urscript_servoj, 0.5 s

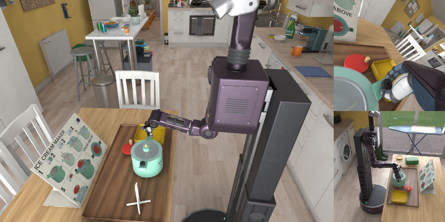R joints 1 0 3 101 -30 -80 52, 429 -251 152, -1 0 -100, 56 -83 0, 21, tips 13 23 104, 20 57 105, 6 57 105, -8 34 55, -18 33 49. Torso joints 850. Base. Camera 164 677 956, 14 -82 -56, -99 -16 -2
servoj([0.0198, -0.0078, 0.0575, 1.7691, -0.5185, -1.3907, 0.9076])
rq_move(187)
set_thumb([0.013, 0.023, 0.104])
set_index([0.020, 0.057, 0.105])
set_middle([0.006, 0.057, 0.105])
set_ring([-0.008, 0.034, 0.055])
set_little([-0.018, 0.033, 0.049])
set_torso([0.850])
set_base([0.000, 0.000, 0.0000])

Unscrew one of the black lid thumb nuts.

servoj([-0.0924, 0.4737, -0.0947, 1.8239, 0.3232, -1.0300, 0.2298])
rq_move(239)
set_thumb([0.014, 0.035, 0.101])
set_index([0.019, 0.049, 0.104])
set_middle([0.005, 0.049, 0.102])
set_ring([-0.008, 0.033, 0.050])
set_little([-0.017, 0.033, 0.045])
set_base([0.000, 0.000, 0.0001])
